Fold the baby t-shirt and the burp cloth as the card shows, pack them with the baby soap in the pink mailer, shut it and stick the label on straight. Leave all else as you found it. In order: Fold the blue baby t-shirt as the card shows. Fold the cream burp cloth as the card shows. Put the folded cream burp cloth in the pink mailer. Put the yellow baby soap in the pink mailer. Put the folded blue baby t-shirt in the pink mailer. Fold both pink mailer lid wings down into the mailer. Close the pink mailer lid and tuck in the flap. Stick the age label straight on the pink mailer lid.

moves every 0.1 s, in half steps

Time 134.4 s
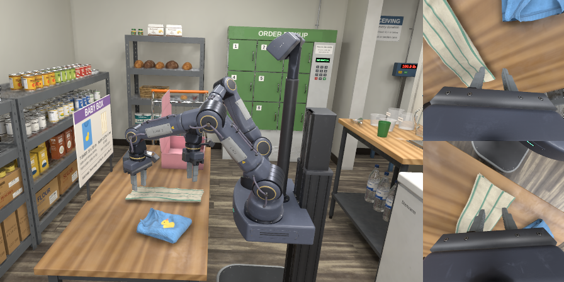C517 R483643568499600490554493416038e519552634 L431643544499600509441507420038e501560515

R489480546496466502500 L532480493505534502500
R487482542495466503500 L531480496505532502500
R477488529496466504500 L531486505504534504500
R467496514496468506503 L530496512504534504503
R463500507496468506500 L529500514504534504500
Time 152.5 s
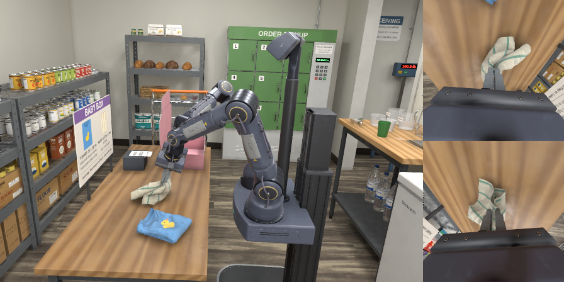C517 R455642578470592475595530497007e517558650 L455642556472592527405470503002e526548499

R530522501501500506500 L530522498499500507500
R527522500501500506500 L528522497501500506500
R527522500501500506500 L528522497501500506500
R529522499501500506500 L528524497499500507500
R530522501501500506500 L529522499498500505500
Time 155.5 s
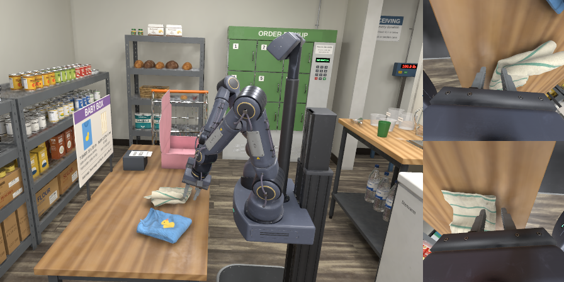C517 R482659577472593475596528497034e523552644 L482659555474593526404472503034e531546501

R515500499499500485500 L515500499500500487500
R520500499499500485500 L518498500501500484500
R520498499499500485500 L521498501501500484500
R520498499499500485500 L520498499499500485500
R518500500499500485500 L518498500499500485500
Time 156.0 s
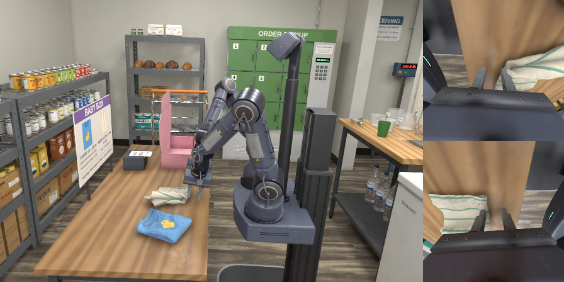C517 R487659577486596475599514496034e521555648 L486659554487596526401486503034e530547498

R518496500499498485500 L518496500499500485500
R513476500500498487500 L513478500501500488500
R507456501500500491500 L507458501500500491500
R504448498500500491500 L504448500500500491500
R498450501500500491505 L497448499500500491505
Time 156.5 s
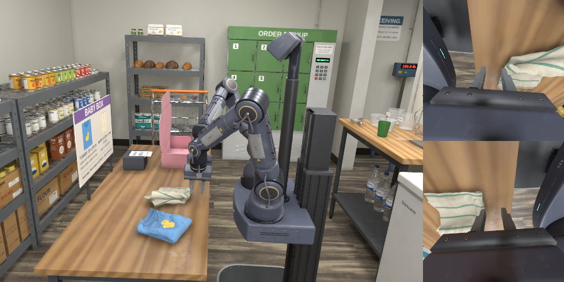C517 R489652577497597474600502497034e523556652 L489652555498597526400497503034e533547496

R472454507502500495500 L471452495497500495500
R443458515504500498510 L442458491495500498510
R428462518504500500500 L428464486
R427462518504500500506 L426462485496500500516
R430462517504500500500 L428462486494500501500
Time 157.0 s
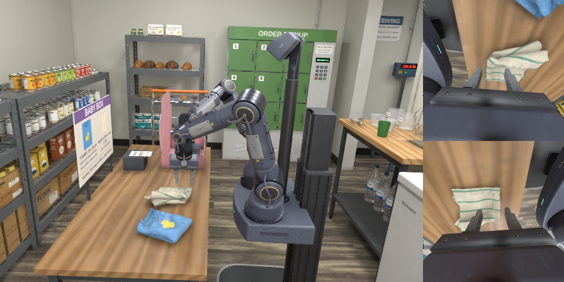C517 R475640580500597477600500497050e520558652 L474640552501597523400500503050e529548496

R436466516504500500500 L435464490
R458478510 L459476494498500501500
R488492504 L487492497
hold
hold
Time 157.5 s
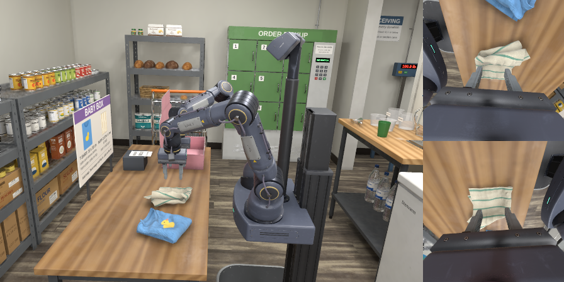C517 R466635583500598479600499497050e517559651 L464635550501598521400500503050e525549497

hold
hold
R487518502507500501495 L488498490499488498497
R473538504512500501490 L472494480498476496495
R467546505513500500500 L465494475497472495500
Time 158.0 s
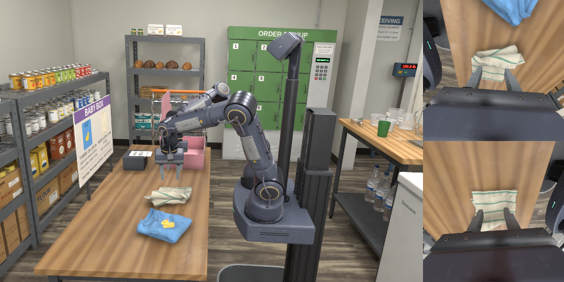C517 R463640583500599483600500497046e513561649 L461635548500598520400502494050e524550497

R468544507513500500489 L467494474497472495500
R470544506513500500500 L468494476497472495497
R468544507515500499495 L467492474497472495495
R468544507513500500500 L467492474497472495500
R471542505512500501500 L469494478497472495500
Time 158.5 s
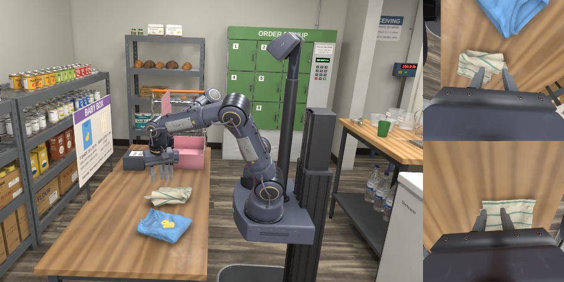C517 R452653585500600497600500497030e503568642 L451633540501598518407507465040e519552498

R482534504509500500500 L473496491498472496500
R494524501e485518496 L477498503500470496496
R501518502 L478498511502470495500
R503518501 L478498511504470494500
R503520501 L480498510504470494500
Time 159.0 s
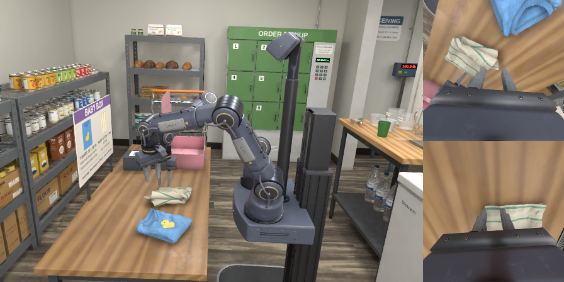C517 R450660585501600500600499497030e499572640 L445633541501598519419512443036e514554501

R503520501 L481498507503472496500
R503514501 L489500505501484497500
R502510499
R502508499
R502506499 L503498501501500502500
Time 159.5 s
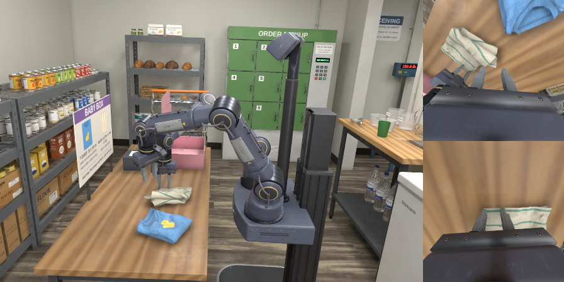C517 R451664585500600500600500497030e497574639 L442633542501598520427515433036e512555503

R503506501
R503506501
hold
hold
R500502500499500498500
R503502501500500496495
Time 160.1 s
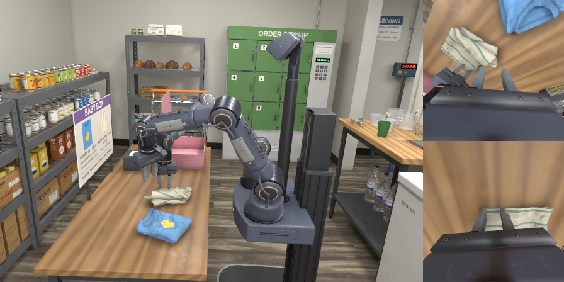C517 R451665585500600500600500497030e497574639 L442633542500598521427515433036e512555502

hold
R504502500500500500490
R507502501500500500490
R507502501500500500497
R507502501
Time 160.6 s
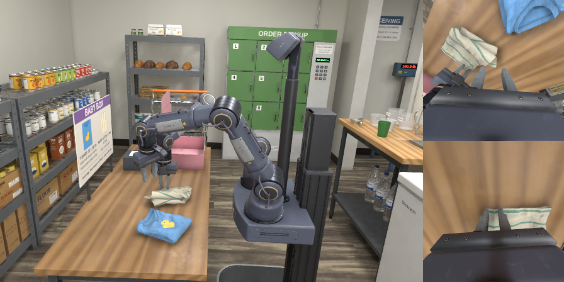C517 R451665585501600500600499497020e497574639 L442633542501598521427515433036e512555502

R507502501502500499494
R507502501
R507502501499500498490
R507502501
R509502500500500500495
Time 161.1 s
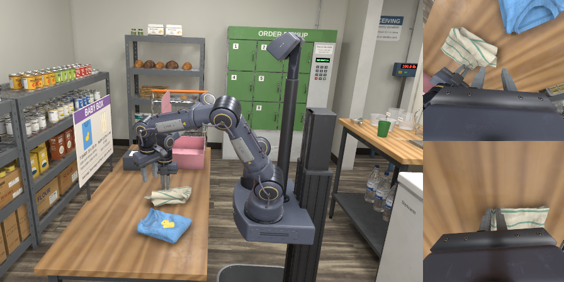C517 R452665585502600499600498497011e497574640 L442633542501598521427515433036e512555502

R512502501502500499495
R512502501
hold
hold
hold
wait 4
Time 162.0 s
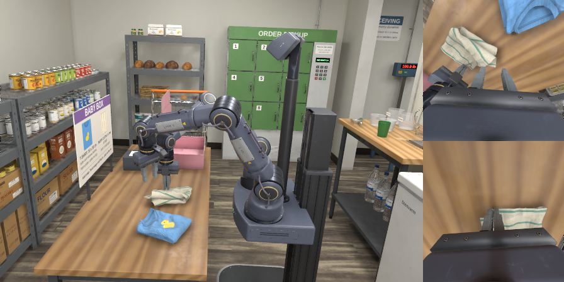C517 R453665585502600500600498497003e498573640 L442633542501598521427515433036e512555502

R507486501500500500500
R510468502499500503500
R512458501
R513458503501500502500
R520460504501500502500
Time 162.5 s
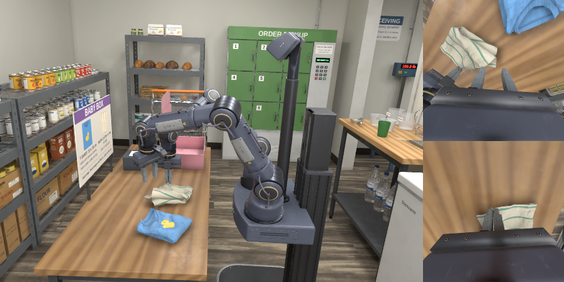C517 R456656586500600500600500497003e502569641 L442633542501598521427515433036e512555502

R528460502
R532460502
R532462502
R530462503
R533462504 L501498502500498500500
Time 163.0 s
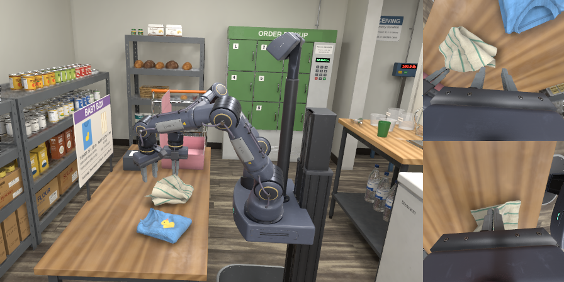C517 R464646586500600500600500497003e510562643 L442633542501598521427515433036e512555502

R535468503 L502498508497490499500
R535476503 L503498514496482497500
R535480503 L502500517496478496500
R535480503e521488512 L502500517496478496500
R537478502 L502498517496478496500
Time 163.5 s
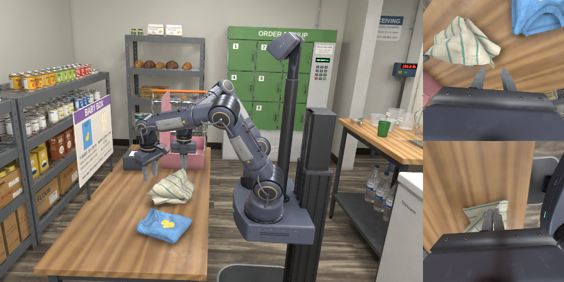C517 R473640587500600500600500497003e518557646 L442633546501598517441514421036e511554506

R537480502 L502496517495478498500
R536478500 L504498516494476496500
R536480500 L505500520496476496497
R538486499 L504502531495476498500
R538494501 L508504543493474499500
